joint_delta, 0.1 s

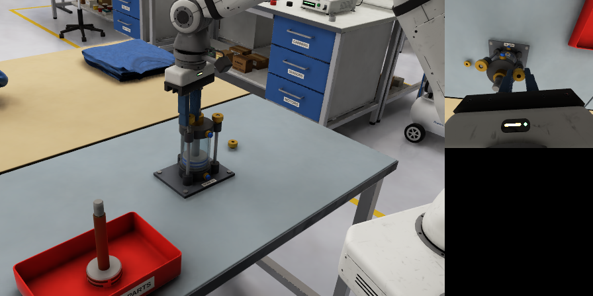R joints -43 31 88 0 61 -167, 484 395 182, 0 -1 -100, -51 86 0, 24. Torso joints 480. Camera -327 716 611, 77 -39 -50, -41 -91 7

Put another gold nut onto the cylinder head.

R498502508500490503476
